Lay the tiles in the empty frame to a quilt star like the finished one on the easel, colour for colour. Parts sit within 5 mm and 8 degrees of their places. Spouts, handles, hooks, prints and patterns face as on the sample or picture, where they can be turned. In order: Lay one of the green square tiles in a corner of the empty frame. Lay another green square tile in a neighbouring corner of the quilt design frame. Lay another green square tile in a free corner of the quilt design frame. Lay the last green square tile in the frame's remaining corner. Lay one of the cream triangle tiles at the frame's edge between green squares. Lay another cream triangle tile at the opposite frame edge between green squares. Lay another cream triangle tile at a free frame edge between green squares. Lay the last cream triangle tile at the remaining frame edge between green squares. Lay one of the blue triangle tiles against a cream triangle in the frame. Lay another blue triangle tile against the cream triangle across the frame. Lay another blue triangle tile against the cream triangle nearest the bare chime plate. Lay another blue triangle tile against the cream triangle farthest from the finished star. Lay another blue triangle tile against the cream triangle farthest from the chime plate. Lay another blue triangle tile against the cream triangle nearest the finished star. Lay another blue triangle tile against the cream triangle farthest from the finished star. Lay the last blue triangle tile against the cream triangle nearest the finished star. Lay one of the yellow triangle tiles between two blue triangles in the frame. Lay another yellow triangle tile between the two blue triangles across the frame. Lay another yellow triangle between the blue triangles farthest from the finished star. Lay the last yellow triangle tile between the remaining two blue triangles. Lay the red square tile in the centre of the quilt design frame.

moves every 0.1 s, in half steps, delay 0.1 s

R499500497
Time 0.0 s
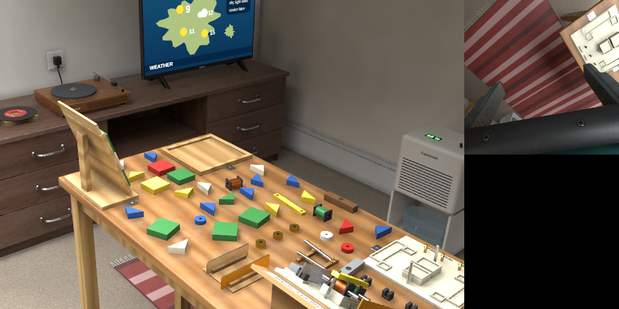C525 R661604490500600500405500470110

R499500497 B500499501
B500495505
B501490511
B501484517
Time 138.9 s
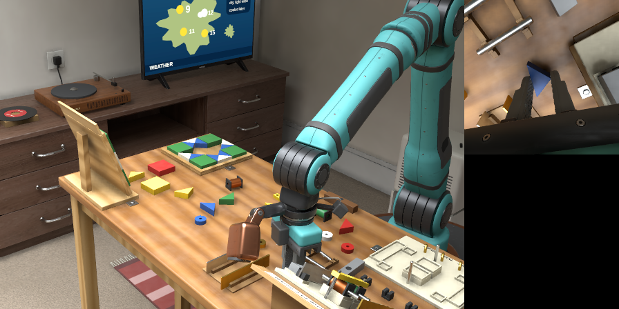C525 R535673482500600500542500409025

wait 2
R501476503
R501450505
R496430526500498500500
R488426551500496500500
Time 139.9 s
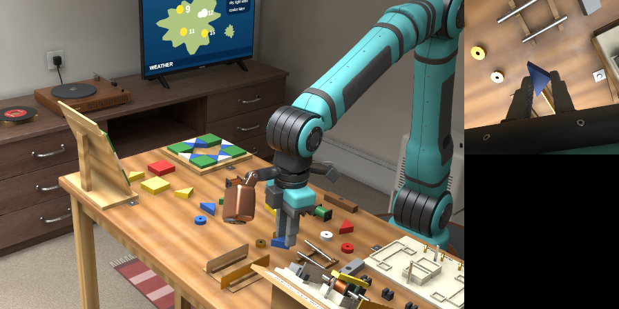C525 R531659498500600500545500411025

R464496644500492500500
R464498644
R464500644502492501500
R464500644502492501500
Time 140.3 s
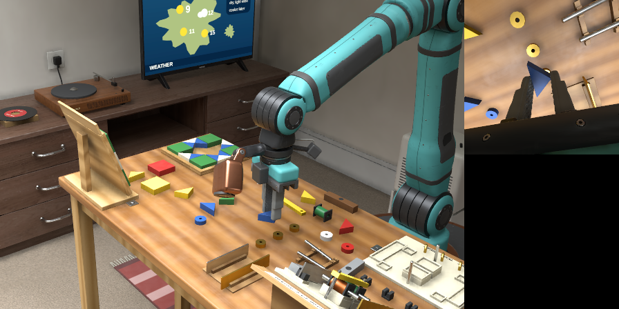C525 R525659520500600499548499412025

R464502644502492501500
R464502644502494501500
R465502645502494501500
R464500644502494501500
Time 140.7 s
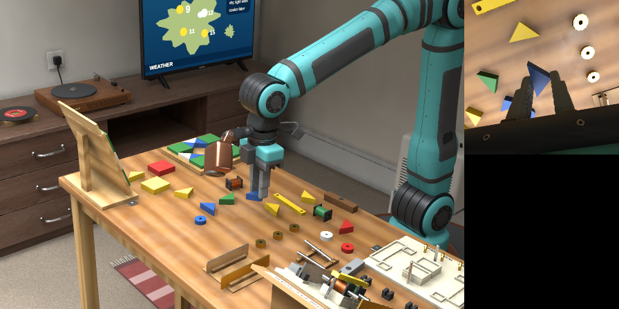C525 R519659543500600499551499414025

R464502644502492501500
R464500644502492501500
R464502644502492501500
R465502642
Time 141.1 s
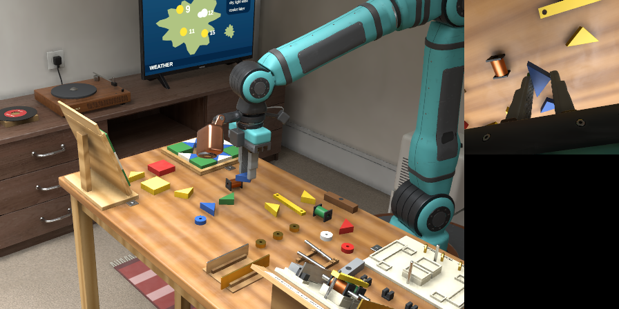C525 R513659566500600499555499416025

R464502644503494499500
R464500644503494499500
R464500644502492501500
R464500644502492501500
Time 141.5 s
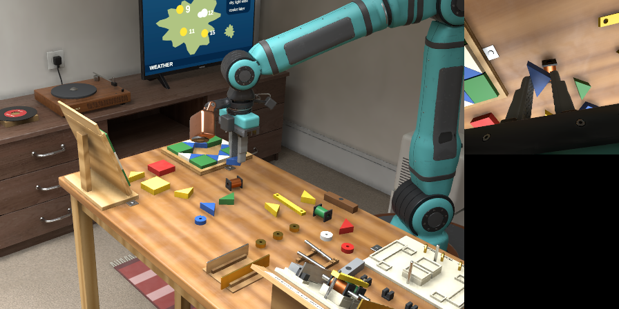C525 R507659589500600499558499418025

R464502644502492501500
R464502644502492501500
R464504644502494501500
R465506642502494501500
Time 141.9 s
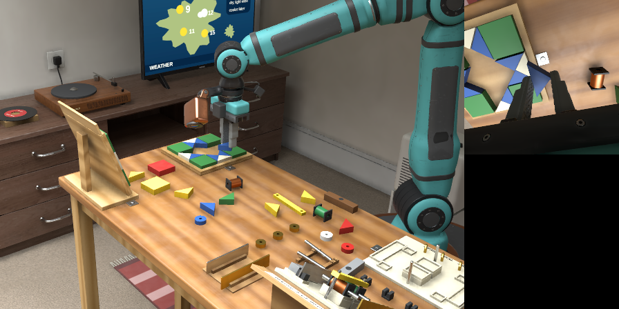C525 R502659609500600499561499421025

R464514640502492501500
R465526634
R473536605503494499500
R482540571503496499500
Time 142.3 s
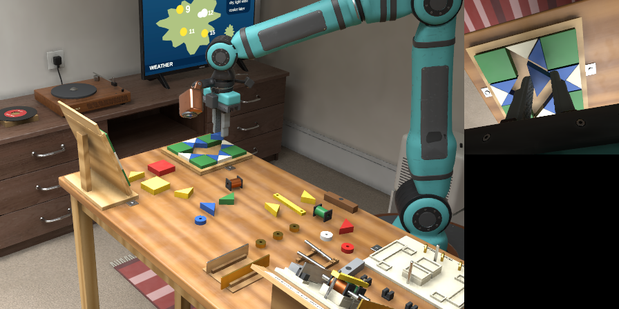C525 R496662632500600499564499423025

R492532537
hold
hold
hold
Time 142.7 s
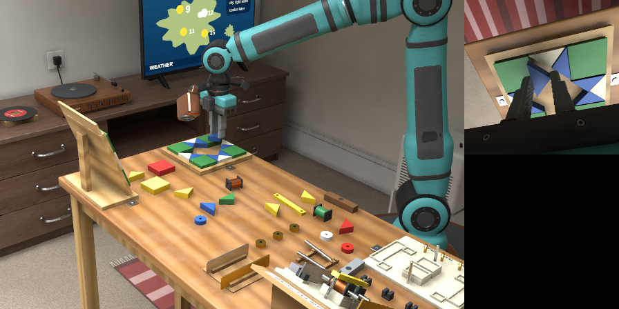C525 R495666637500600500565500424025

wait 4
R504500498
hold
hold
hold
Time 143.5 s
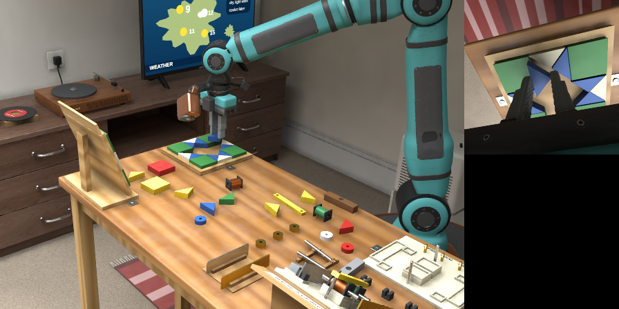C525 R495666637500600500565500424025

hold
R503504499
R503506499
R503510499
R503514499500498500500
R503516499
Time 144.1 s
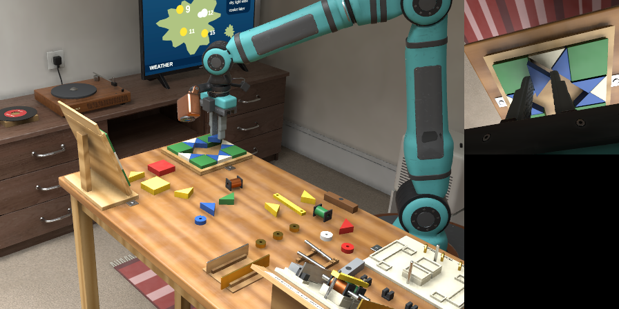C525 R495667637500600500565500424025

R503516499
R503516499
R503516499
R503514502
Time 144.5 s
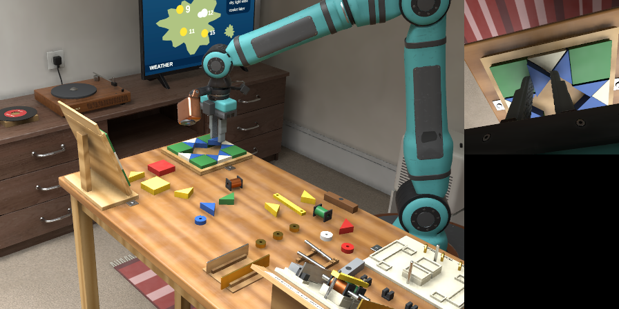C525 R495669637500600500565500424025

R504510505
R504506505
hold
R503502502
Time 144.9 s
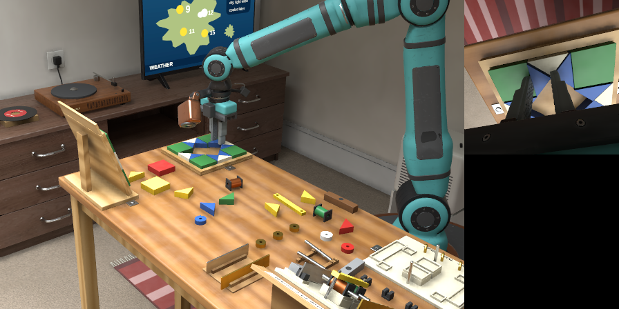C525 R495671637500600500565500424025

hold
hold
hold
R502500501499500502515
hold
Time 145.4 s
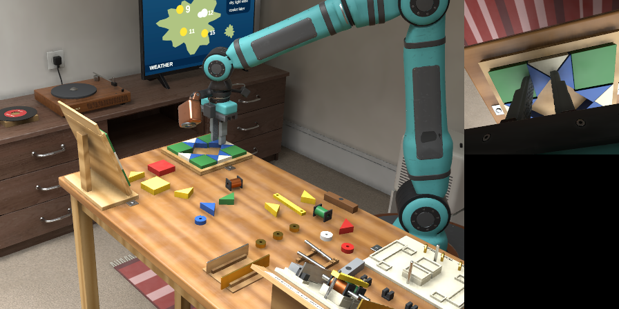C525 R496671637500600500565500424025

hold
hold
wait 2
R501484498
R502468497500502500500
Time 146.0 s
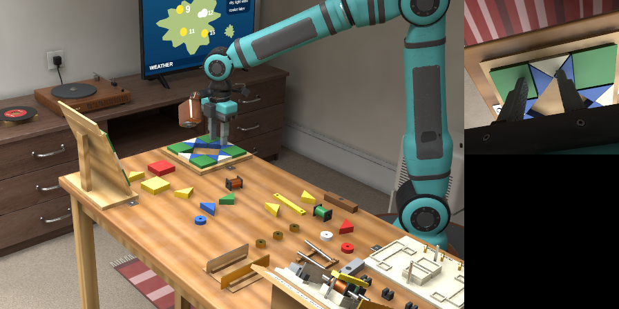C525 R495670638500600499565500424040

R501458479500514500500
R500458458500528500500
R499466432500538500500
R499476413500544500500
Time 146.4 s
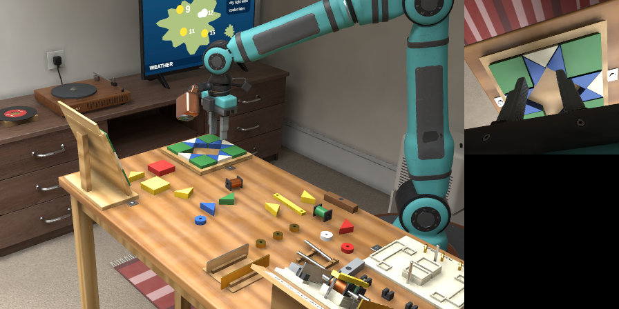C525 R495665634500600499558500419040

R501486402500546500500
R501492398500548500500
R500496397500548500500
R500500397500550500500
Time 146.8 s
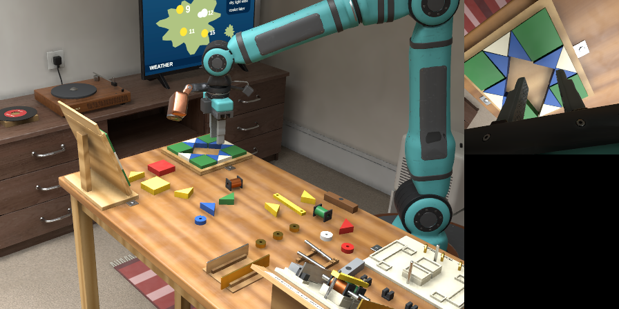C525 R495662617500600500533500406040

R500502397500548500500
R501502395499548502500
R499500394499548502500
R499500394499548502500
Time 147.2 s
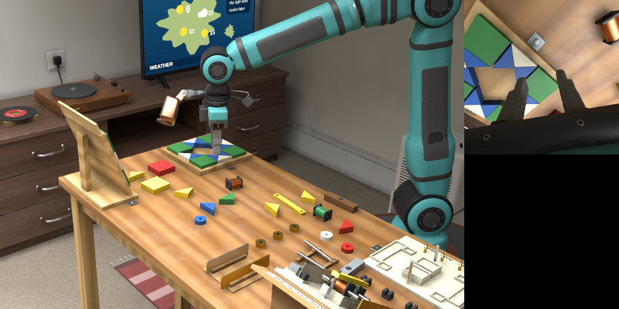C525 R494662600500600500506500400040

R499500394500548500500
R500500397500548500500
R500500397500548500500
R500500397499550502500
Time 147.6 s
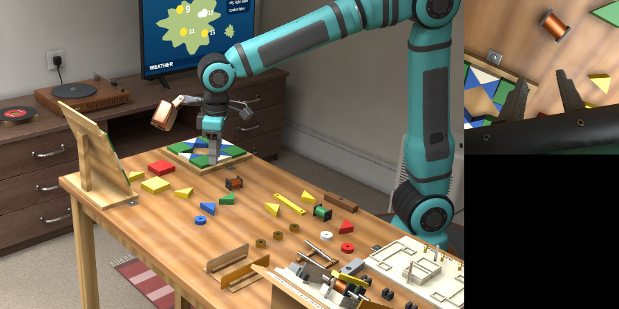C525 R494662584500600501480501402040

R500502397499550502500
R501502395499548502500
R501504395498548499500
R498504396498548499500
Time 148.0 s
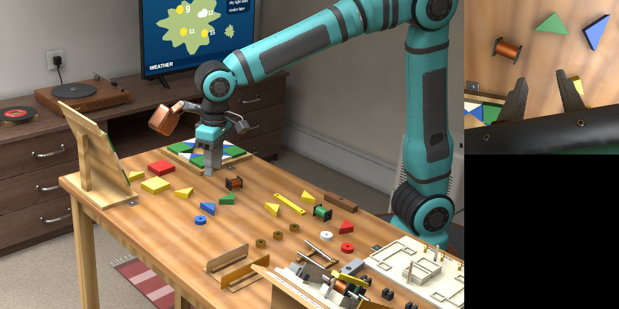C525 R494662567500600500454500411040

R500512397498548499500
R499520401500548500500
R500524423500540500500
R500526446499532502500
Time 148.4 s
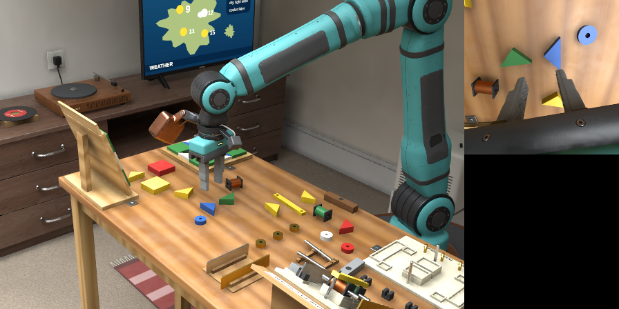C525 R493664551500600500433500426040

R501522472499520502500
hold
R502504497500504500500
hold
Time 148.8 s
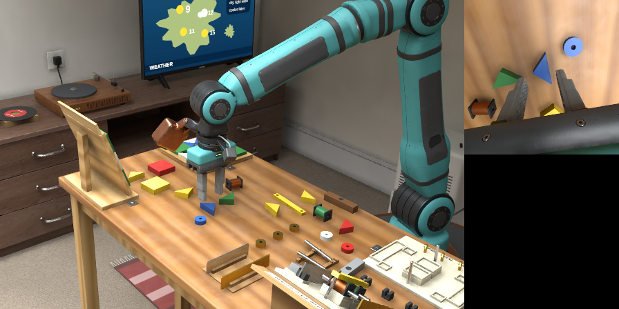C525 R493667548500600500426500432040

hold
hold
R502514501
R503524502
R503534502
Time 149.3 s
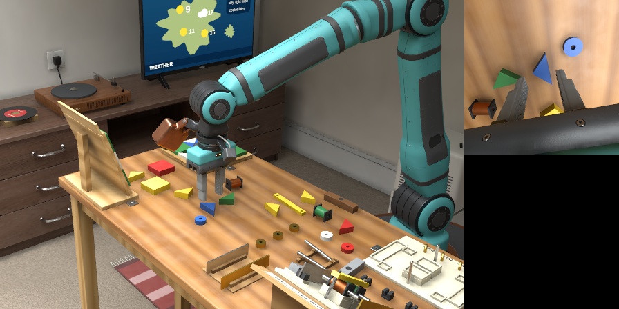C525 R493668548500600500426500433040

R502534501
R502526501
R503518499
hold
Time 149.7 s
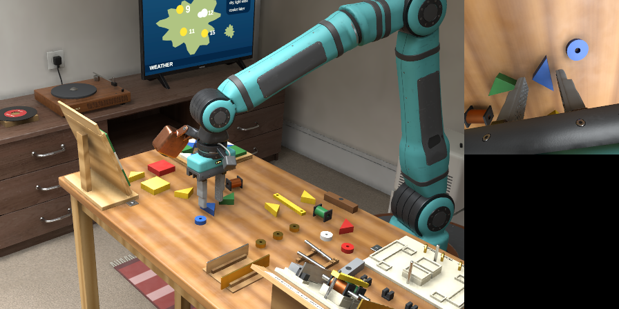C525 R493673548500600500426500432040

R503504499
hold
R500500500500500500475
hold
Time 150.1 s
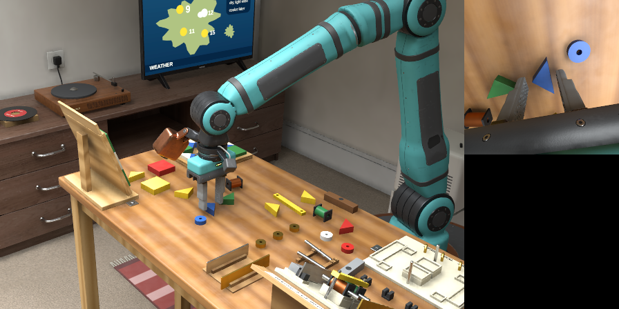C525 R493673548500600500426500432039

hold
R502502501
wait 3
R503476499
R502452501500502500500
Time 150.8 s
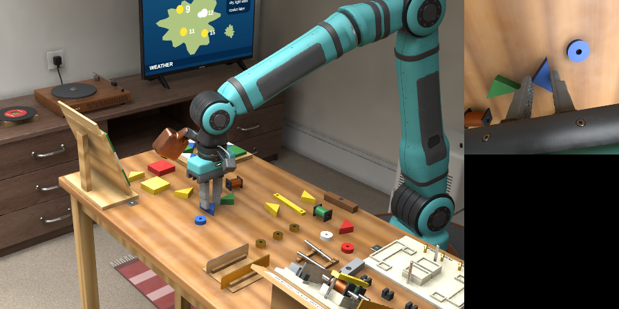C525 R493673548500600500426500432025

R500436512500514500500
R497436524500528500500
R490448543500540500500
R486460562500546500500
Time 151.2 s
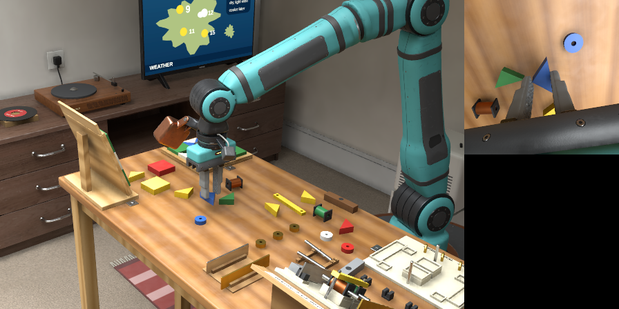C525 R493665550500600500422500437025

R482474576500548500500
R481482585500550500500
R480490586500550500500
R480494586502550501500
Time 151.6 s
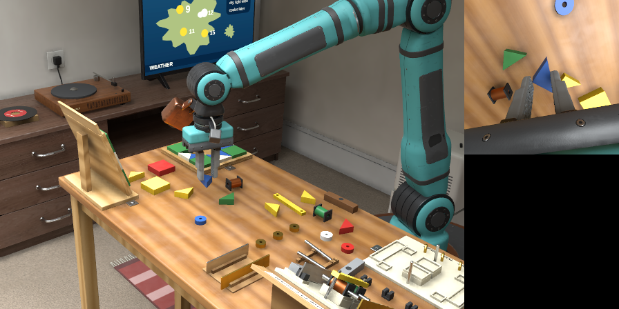C525 R490659562500600500407500463025

R480498586502550501500
R480498586502550501500
R480500586502550501500
R479500588500550500500
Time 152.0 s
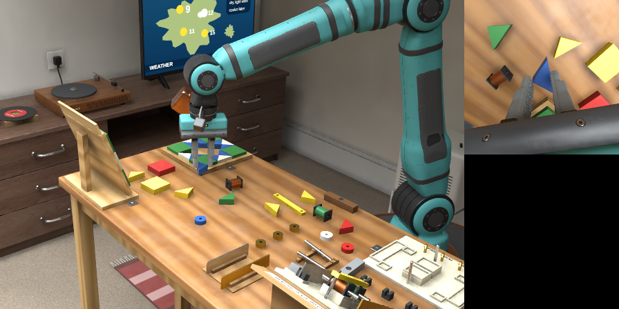C525 R486659576500600500401500490025

R481500589500550500500
R482500587500550500500
R482500587502550501500
R480502586502552501500
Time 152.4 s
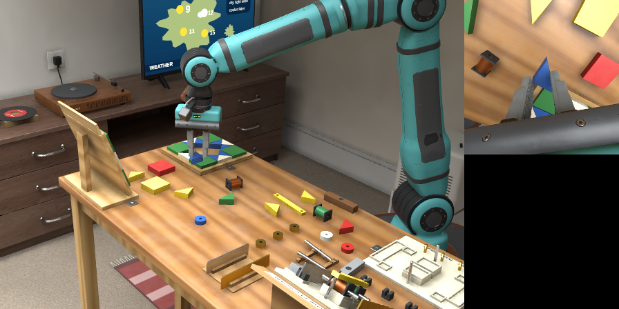C525 R483659588500600499401500514025

R480502586503552499500
R480504586501550498500
R480508586500550500500
R480512586500550500500
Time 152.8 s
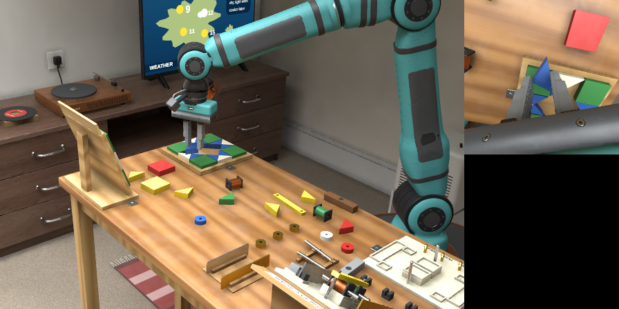C525 R479659604500600500411500545025

R482520583502550501500
R484528577502548501500
R488532558502542501500
R493532538500534500500
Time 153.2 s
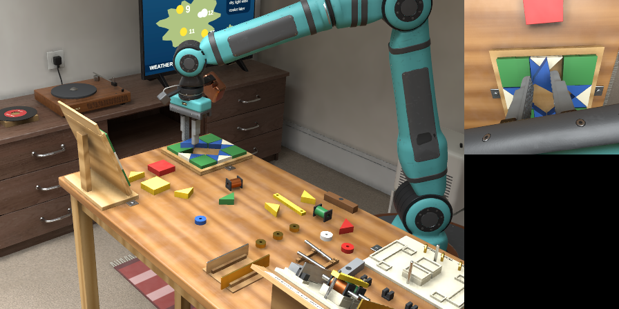C525 R476662617500600500426500567025

R499524518500522500500
hold
hold
hold
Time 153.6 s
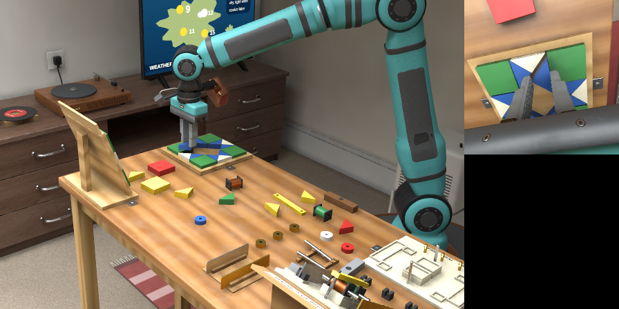C525 R475666620500600500435500576025

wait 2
R503504499
R503508499
R503514499
R503516499
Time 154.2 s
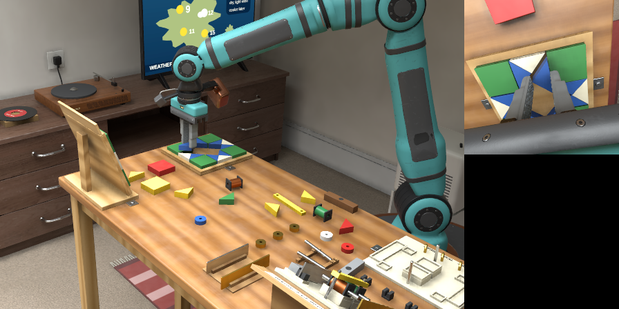C525 R475667620500600500435500576025

R503516499
R501516498
R501514498
R498514499
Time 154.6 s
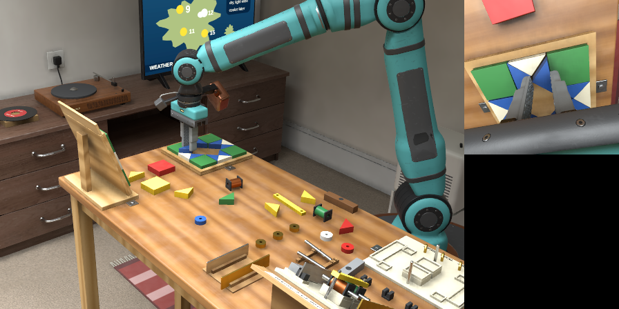C525 R475669620500600500435500576025

R498510499
R498508499
R498504499
hold
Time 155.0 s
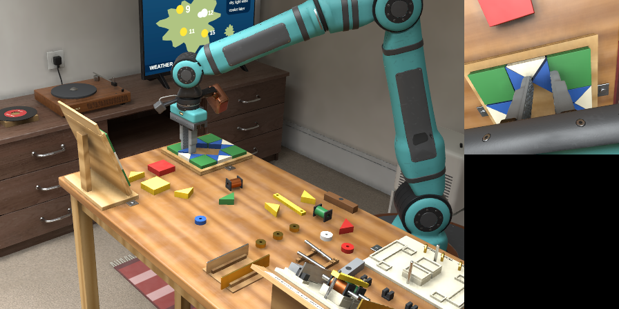C525 R475671620500600500435500576025

hold
hold
R502500501502500501515
hold
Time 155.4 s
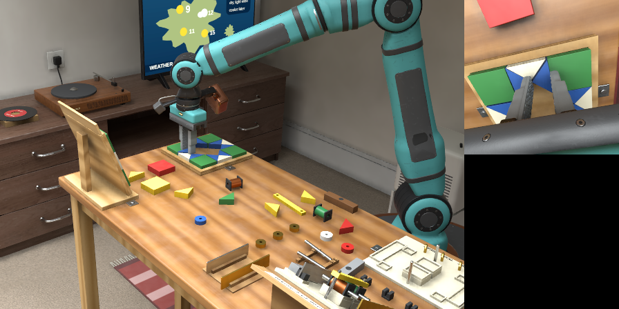C525 R475671620500600500435500576026

hold
hold
hold
hold
R503484499
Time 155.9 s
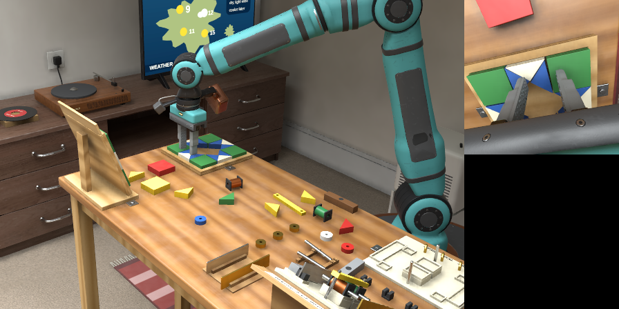C525 R475671620500600501435499576040

R499468495499500502500
R480454476495498504500
R454454453492496509500
R427466427488494512500
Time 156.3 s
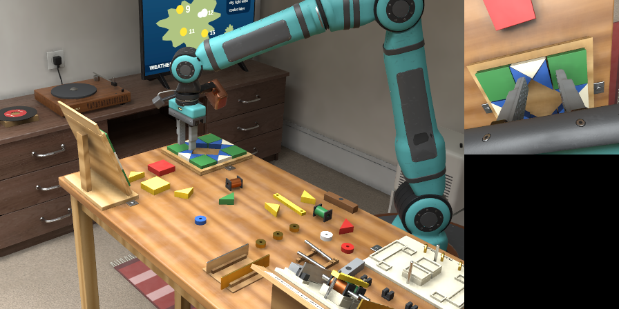C525 R473666618499600500435500576040

R408478409486492515500
R398490398485492517500
R394496393485492517500
R393504391485492517500
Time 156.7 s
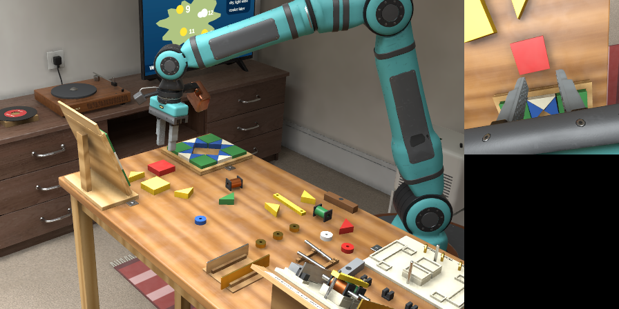C525 R458662604492599492432500573040

R397512395485492517500
R417522414486494515500
R443528440488496512500
R469522467
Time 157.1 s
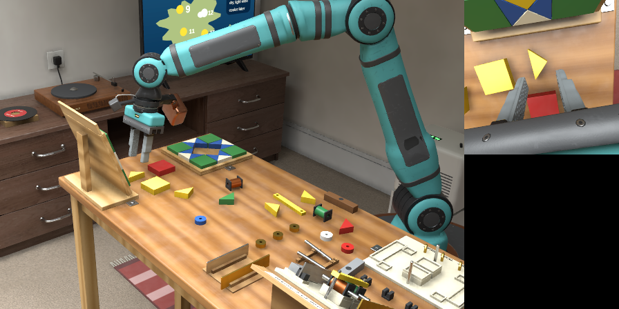C525 R442665588484597484429500570040

R486514484495498504500
R497506493
hold
hold
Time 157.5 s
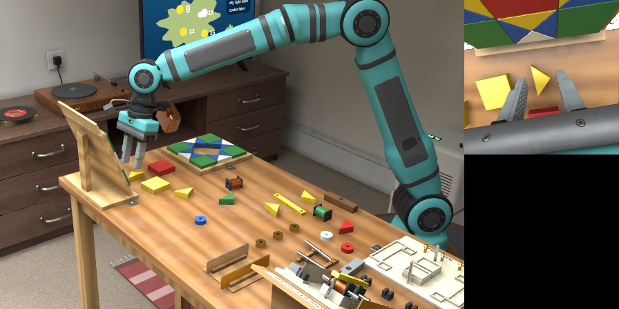C525 R440667586482597482428500570040

hold
R503512499
R503524499
R503532499
R503532499
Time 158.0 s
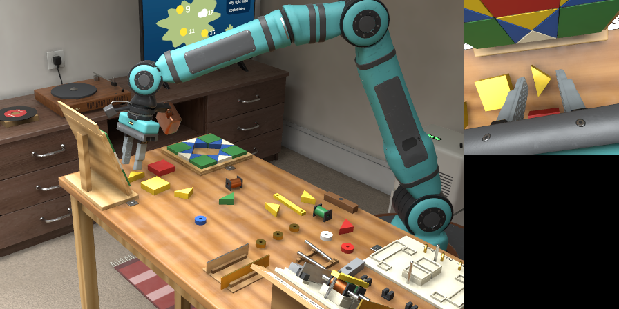C525 R440669586482597482428500570040

R503524499
hold
R503508499
hold
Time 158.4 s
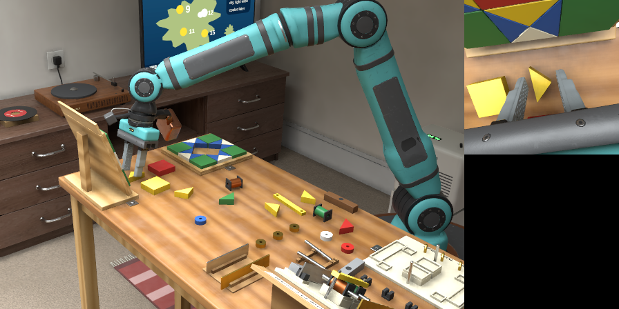C525 R440673586482597482428500569040

R502502501500500500475
hold
hold
hold
